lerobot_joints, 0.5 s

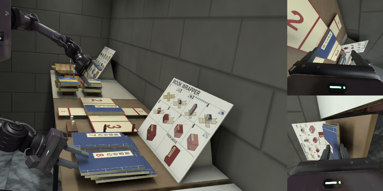R joints 19 81 -63 86 17 13 -13, 554 -455 62, 86 28 -42, -40 -12 -91, 32. L joints 100 96 -121 123 -18 0 -15, 498 279 179, 68 -46 -57, 48 -32 82, 110. Torso joints 741. Base. Camera 650 -1186 457, 9 97 -24, 99 -6 11
{"right_j1.pos": 19.4, "right_j2.pos": 81.0, "right_j3.pos": -63.1, "right_j4.pos": 86.2, "right_j5.pos": 16.6, "right_j6.pos": 13.4, "right_j7.pos": -12.8, "right_grip.pos": 29, "left_j1.pos": 100.1, "left_j2.pos": 96.4, "left_j3.pos": -121.1, "left_j4.pos": 123.5, "left_j5.pos": -18.4, "left_j6.pos": -0.3, "left_j7.pos": -14.8, "left_grip.pos": 100, "t1.pos": 741.5, "forward.pos": 0.0, "left.pos": 0.0, "turn_left.pos": 0.0}

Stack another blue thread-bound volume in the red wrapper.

{"right_j1.pos": 16.2, "right_j2.pos": 82.3, "right_j3.pos": -62.8, "right_j4.pos": 87.3, "right_j5.pos": 27.8, "right_j6.pos": 15.1, "right_j7.pos": -10.4, "right_grip.pos": 20, "left_j1.pos": 100.1, "left_j2.pos": 96.4, "left_j3.pos": -121.1, "left_j4.pos": 123.4, "left_j5.pos": -18.4, "left_j6.pos": -0.3, "left_j7.pos": -14.8, "left_grip.pos": 100, "t1.pos": 741.5, "forward.pos": -0.1, "left.pos": -0.1, "turn_left.pos": 0.0}
